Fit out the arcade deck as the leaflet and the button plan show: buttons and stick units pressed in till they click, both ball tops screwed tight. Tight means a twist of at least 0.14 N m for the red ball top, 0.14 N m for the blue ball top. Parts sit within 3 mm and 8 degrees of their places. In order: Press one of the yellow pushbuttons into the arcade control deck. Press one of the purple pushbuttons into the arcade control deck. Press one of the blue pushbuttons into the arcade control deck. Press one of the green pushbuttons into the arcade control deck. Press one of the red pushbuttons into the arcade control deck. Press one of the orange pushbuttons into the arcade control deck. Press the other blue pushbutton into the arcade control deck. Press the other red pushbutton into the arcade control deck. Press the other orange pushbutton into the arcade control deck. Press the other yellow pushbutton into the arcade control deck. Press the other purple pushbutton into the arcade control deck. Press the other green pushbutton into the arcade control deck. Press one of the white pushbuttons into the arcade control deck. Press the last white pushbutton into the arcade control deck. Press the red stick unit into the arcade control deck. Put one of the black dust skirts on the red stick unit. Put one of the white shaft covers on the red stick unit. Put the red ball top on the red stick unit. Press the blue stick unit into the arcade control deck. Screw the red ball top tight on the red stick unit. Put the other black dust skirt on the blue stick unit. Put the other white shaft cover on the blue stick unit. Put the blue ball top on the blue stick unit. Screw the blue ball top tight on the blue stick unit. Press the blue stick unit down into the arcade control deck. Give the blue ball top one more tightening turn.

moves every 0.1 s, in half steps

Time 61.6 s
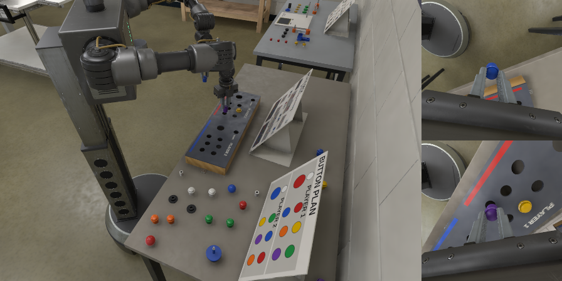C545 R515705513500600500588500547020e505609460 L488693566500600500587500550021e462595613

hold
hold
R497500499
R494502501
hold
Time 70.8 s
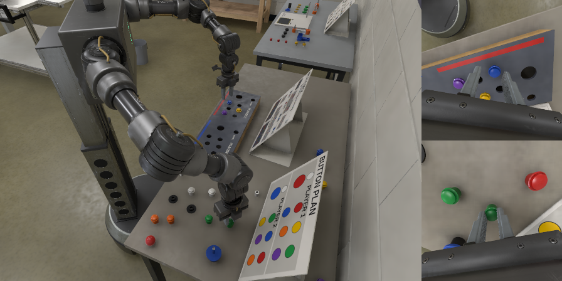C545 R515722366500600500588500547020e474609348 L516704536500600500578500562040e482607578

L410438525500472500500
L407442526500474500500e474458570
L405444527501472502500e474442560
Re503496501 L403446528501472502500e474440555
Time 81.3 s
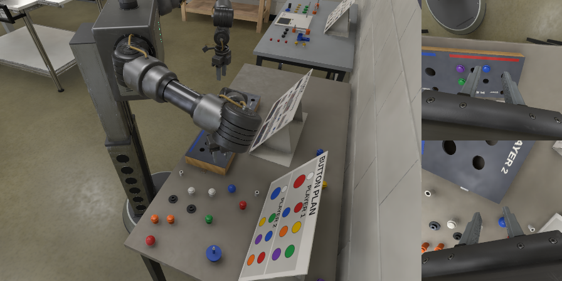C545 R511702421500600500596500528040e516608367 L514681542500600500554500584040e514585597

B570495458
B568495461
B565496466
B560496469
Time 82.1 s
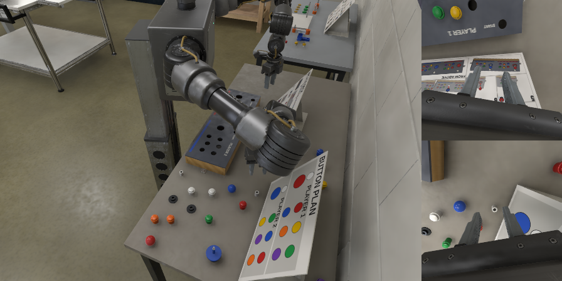C545 R544702406500600500600500509040e539608351 L570681524500600500569500573040e579585577

hold
R495496502 B500498495
B494498484
B491498468
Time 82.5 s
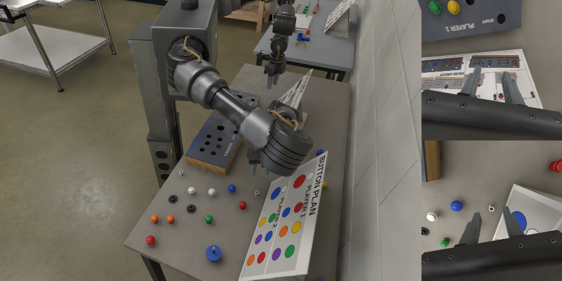C545 R544702405500600500600500508040e539608350 L571681523500600500570500572040e582585576

L500498496 B488499455
R498502495 L501500493 B486499444
B483499436
R496500500500502500500 B481500427
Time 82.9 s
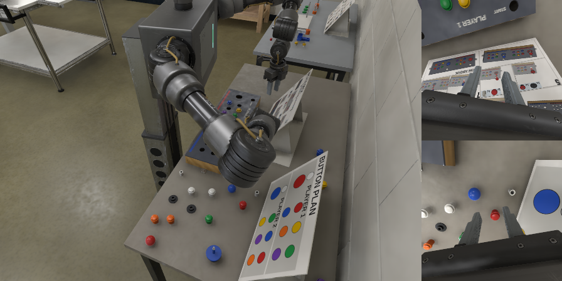C545 R527702396500600500600500495040e514608342 L570681509500600500579500562040e587585560

R496498502 L496498502 B478500419
B477500412
B476501409
B476501405
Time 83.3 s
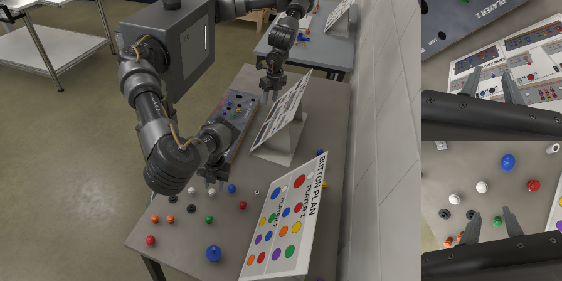C545 R496702387500600500596500472040e472608337 L563681488500600500590500543040e591585535

B476501407
B477501410
B478501414
B479501421
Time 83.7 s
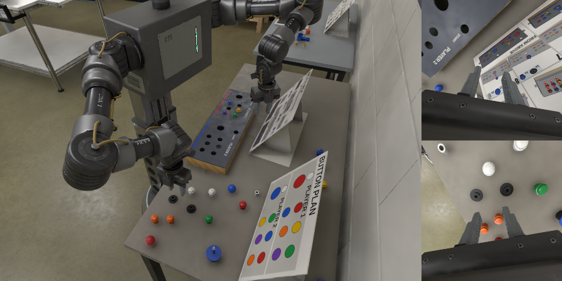C545 R463702385500600500587500451040e429608342 L551681468500600500598500522040e589585507

B481501430
B484501440
R503500501 L503500501 B488500452
B491500466
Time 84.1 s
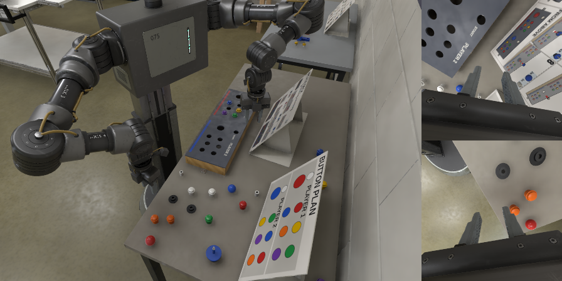C545 R440702388500600500578500438040e399608351 L540681456501600500600499506040e584585488

L505502502 B494500480
R504500500
R504498500500498500500
L503500501
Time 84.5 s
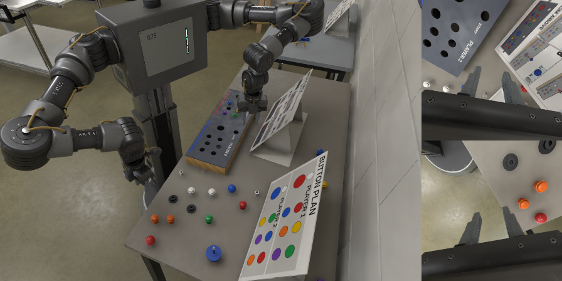C545 R435702389500600500576500435040e393609354 L538681453500600500600500502040e583585483

L501500502
hold
hold
hold
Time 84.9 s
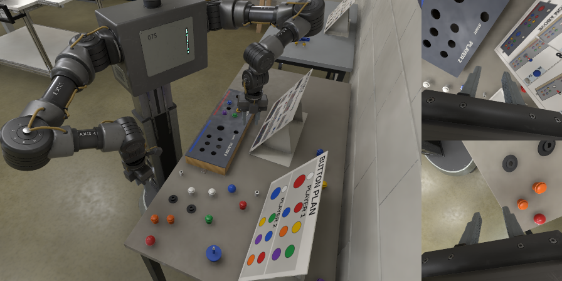C545 R436702389500600500576500436040e393608354 L538681454500600500600500502040e583585484

hold
R509502485 L500500500500454500500
R516506467 L500500500500408500500
R529514441 L500500500500376500500
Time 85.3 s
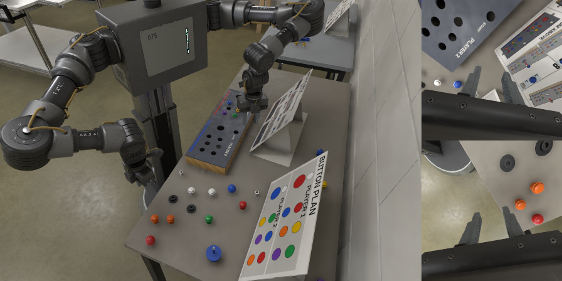C545 R437702386500600500577500436040e393608354 L538681454500600500596500528040e583586484

R536524425 L500500500498372501500e498500501
R538534419 L500500500497372499500
R535540427 L500500500500374500500
R525540452 L500500500500374500500
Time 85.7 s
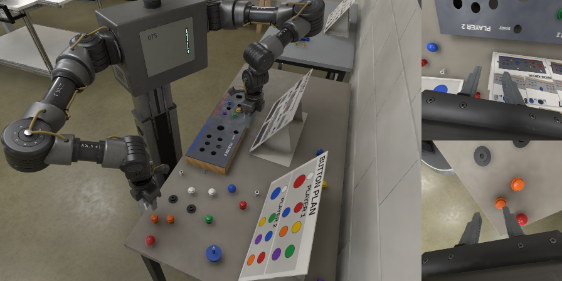C545 R444708372500600501577501436040e394610354 L538681454500600500543500590040e583586485

R515534474 L500500500500374500500
R505520491 L501500502500390500500e500496500
L500496500500408500500
R498502501 L506480495500432500500
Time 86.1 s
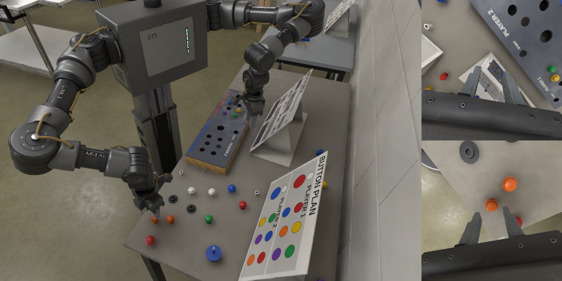C545 R446713369500600500577500436040e395613354 L538681454500600500472500596040e583586485

L518464487500452500500e499460512
L549454467500464500500e498444521
L574458450500468500500e502452525
L592466435500466500500e502470519
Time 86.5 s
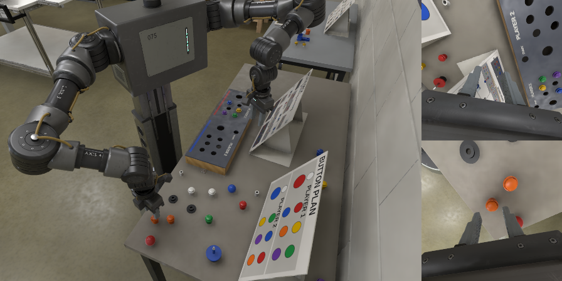C545 R445713369500600500577500436040e395613354 L546674448500600500446500584040e583578488

L601474431500466500500
L603482428500468500500
L603486428500468500500
L603490428499468498500
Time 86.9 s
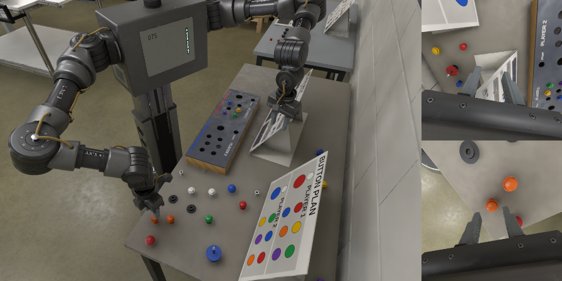C545 R446713369500600500577500436040e395613354 L565669435499600501429499570040e583577488

R500500500 L600496429499468498500
L587518439499468498500
L570546451499466498500
L547584468499466498500
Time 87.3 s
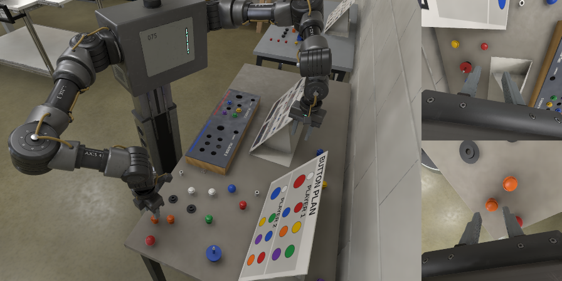C545 R446713369500600500577500436040e395613354 L582672423499600501415499553040e579582480

L530610478499468498500
L517626488499468498500
L510628493499468498500
L505624496499466498500
